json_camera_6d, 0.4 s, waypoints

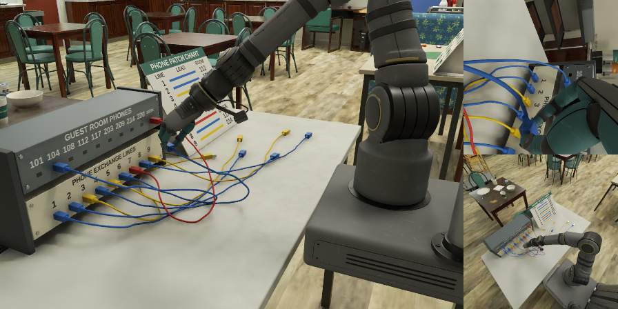R -133 -21 889, -37 61 70, -74 27 -62, 5, tips 14 26 104, 14 50 105, 6 38 53. Base. Camera 1312, 0 -92 -39
{"arm": {"position": [-0.133, -0.021, 0.889], "rotation": [0.566, 0.744, -0.355, -0.738, 0.266, -0.620], "gripper": 0.005, "thumb": [0.014, 0.026, 0.104], "index": [0.014, 0.050, 0.105], "middle": [0.006, 0.038, 0.053]}, "base": [0.000, 0.000, 0.000]}

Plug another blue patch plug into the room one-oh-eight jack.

{"arm": {"position": [-0.248, 0.002, 0.817], "rotation": [0.762, 0.637, -0.116, -0.420, 0.350, -0.837], "gripper": 0.000, "thumb": [0.015, 0.035, 0.102], "index": [0.015, 0.041, 0.102], "middle": [0.006, 0.038, 0.053]}, "base": [0.000, 0.000, 0.000]}
